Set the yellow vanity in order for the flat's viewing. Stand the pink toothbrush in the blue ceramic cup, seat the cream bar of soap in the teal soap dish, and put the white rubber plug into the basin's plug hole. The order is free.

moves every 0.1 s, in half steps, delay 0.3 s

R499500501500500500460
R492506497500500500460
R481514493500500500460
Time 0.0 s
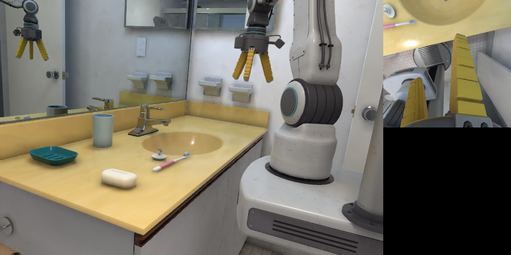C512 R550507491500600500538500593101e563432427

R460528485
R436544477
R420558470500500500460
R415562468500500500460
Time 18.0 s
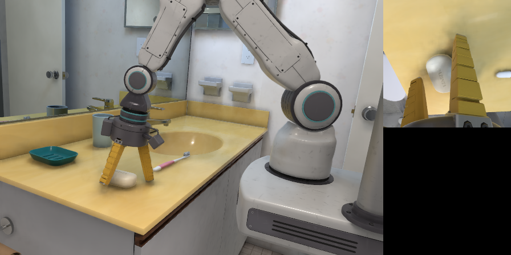C512 R462570413485599501534504594100e508454411

R501498501500500500460
R501500501500500500460
R501500501
hold
R499500501500500503460
R499500501500500503460
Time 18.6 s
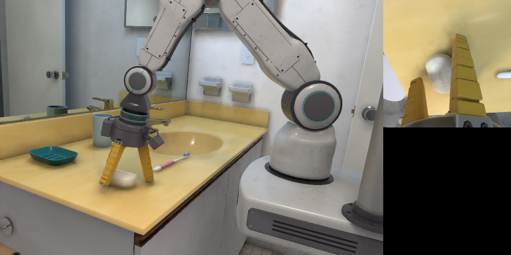C512 R462570413485599501534504594100e508454411

R494502500500500503462
hold
hold
hold
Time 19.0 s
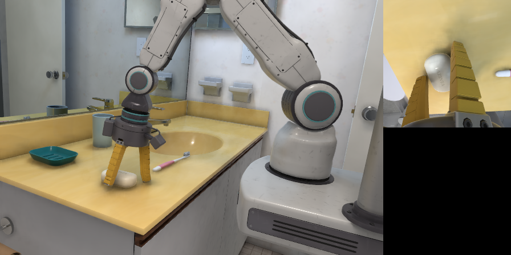C512 R463570413485599501534504594081e508454411

R500504500
hold
hold
R500492500
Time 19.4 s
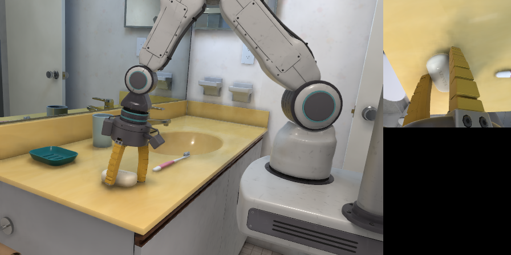C512 R462570413484599501534504594069e508454411

R496478501
R475462514500502500500
R453454528500506503500
R433460539500508503500
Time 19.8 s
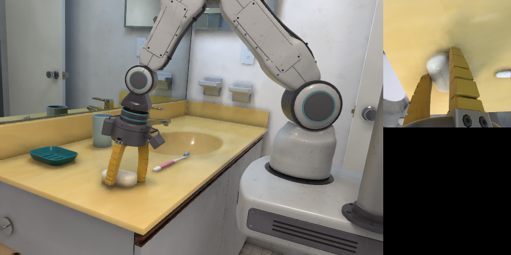C512 R462569413484599501534504594068e508453411

R420468545501506504500
R414476550501504504500
R414480550501504504500
R414484550501506504500
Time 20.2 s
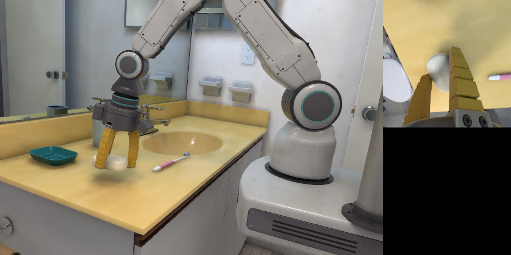C512 R453561418483599502537505593068e509453413

R412486552501506504500
R412488552501506504500
R415490549501506504500
R427494541501504504500
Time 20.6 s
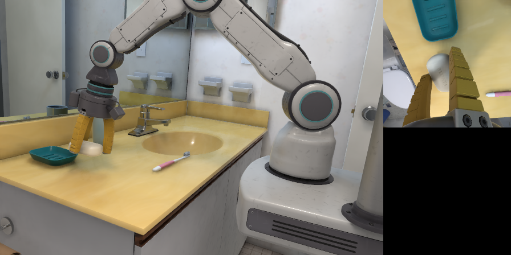C512 R435557428481598503540505591068e502461417

R437496535500504506500
R446498529501504507500
R458500524500504506500
R471502518
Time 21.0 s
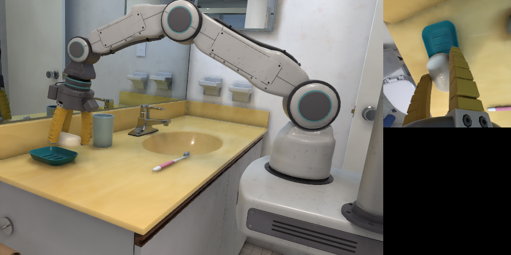C512 R418556438480598504544505590068e492478422

R485500510500502503500
R496498504
hold
hold
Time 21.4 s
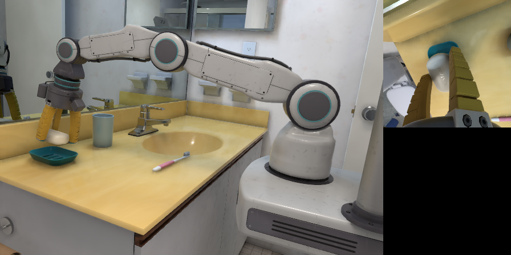C512 R408556442478597505546506589068e487494425

hold
hold
R503498500
hold
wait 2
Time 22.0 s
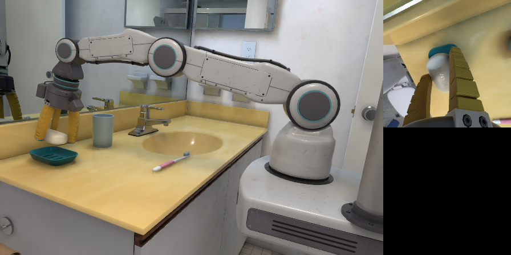C512 R408556443477597505547506588068e487496425

R503510500
R503522500
R501532499
R501534499499500499500
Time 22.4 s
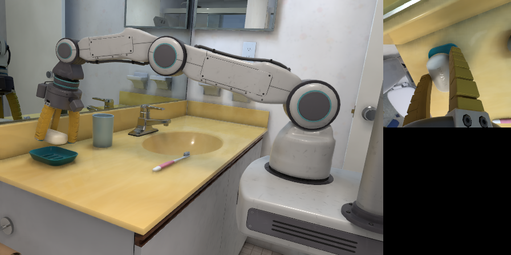C512 R408556443477597505547506588068e487495425

R503526500
R501514501500498500514
hold
R503500500500500500500
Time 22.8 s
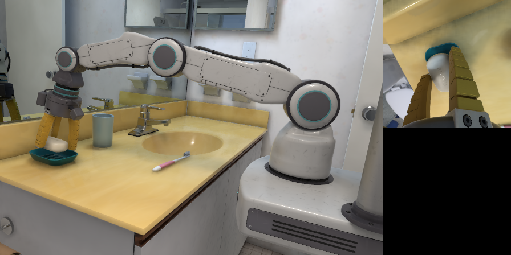C512 R408562442478597505547506588068e486497425

hold
hold
hold
hold
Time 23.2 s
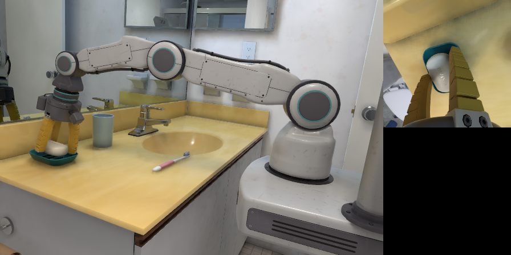C512 R408564442478597505546506589070e486498425

R499498501
R499496501
R500496500
R500494500
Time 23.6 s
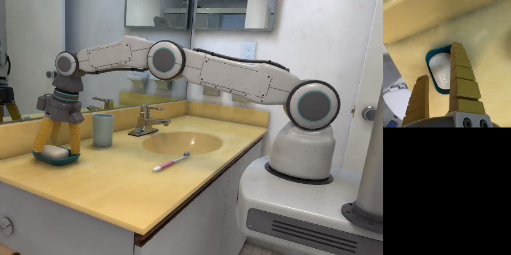C512 R408564442478597505546506588083e486497425

hold
R501498501
hold
hold
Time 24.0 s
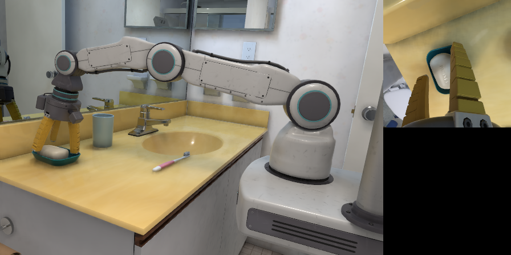C512 R408564442478597505546506588083e486499425

R506484500
R511468501
R532464509499506499500
R553472517496512496500
R569476524496516493460
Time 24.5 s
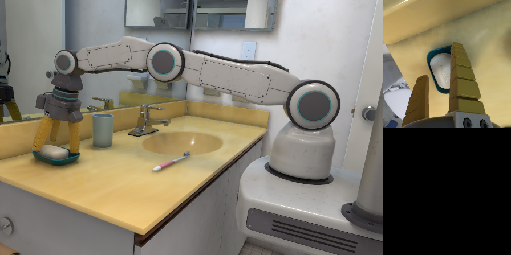C512 R408563442478597505546506588083e486498425

R585484529496516493460
R600490537496516493460
R610494539496516493500
R613498539496516493500
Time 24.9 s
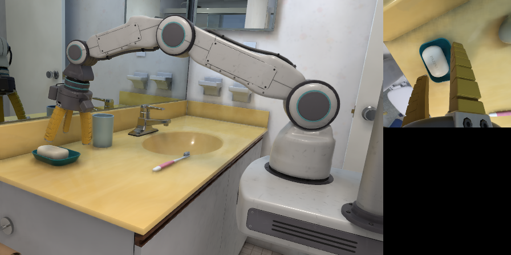C512 R417556445481598505553506585083e492481426

R611502540496514493460
R611502540498514491462
R611502540496514493500
R610502542496514493500
